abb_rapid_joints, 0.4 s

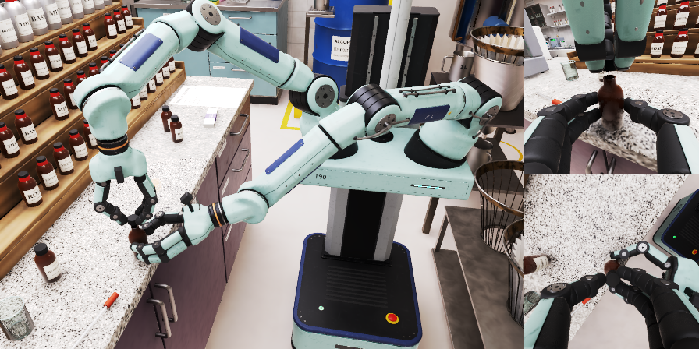R joints 51 34 38 72 -67 90 -156, 579 -589 126, 0 0 -100, -49 87 0, 15, tips 0 -20 176, 15 18 178, -15 17 178. L joints -49 89 2 57 143 28 -89, 575 -579 43, 37 -89 -26, -92 -38 0, 34, tips 0 29 176, 15 -28 178, -15 -28 178. Torso joints 502. Camera 1229 -157 722, -81 -16 -56, -18 98 -1
T_ROB_R: MoveAbsJ [50.6,34.4,37.5,72.0,-67.1,90.2,-156.4], vmax, fine, tool0;
T_ROB_R: g_MoveTo 14.9;
T_ROB_R: Set_thumb [0.0,-20.1,176.1];
T_ROB_R: Set_index [15.2,17.6,177.6];
T_ROB_R: Set_middle [-15.2,17.0,177.5];
T_ROB_L: MoveAbsJ [-48.7,88.6,1.7,57.0,143.4,27.8,-88.6], vmax, fine, tool0;
T_ROB_L: g_MoveTo 34.1;
T_ROB_L: Set_thumb [0.0,28.7,176.4];
T_ROB_L: Set_index [15.2,-27.7,178.2];
T_ROB_L: Set_middle [-15.2,-28.3,178.1];
Set_torso [502.3];

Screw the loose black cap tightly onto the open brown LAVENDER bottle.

T_ROB_R: MoveAbsJ [51.9,35.4,39.1,73.1,-68.1,88.8,-154.8], vmax, fine, tool0;
T_ROB_R: g_MoveTo 0.0;
T_ROB_R: Set_thumb [0.0,-12.1,173.5];
T_ROB_R: Set_index [15.2,10.7,175.4];
T_ROB_R: Set_middle [-15.2,10.9,175.6];
T_ROB_L: g_MoveTo 19.5;
T_ROB_L: Set_thumb [0.0,19.0,173.6];
T_ROB_L: Set_index [15.2,-19.7,176.4];
T_ROB_L: Set_middle [-15.2,-20.4,176.3];
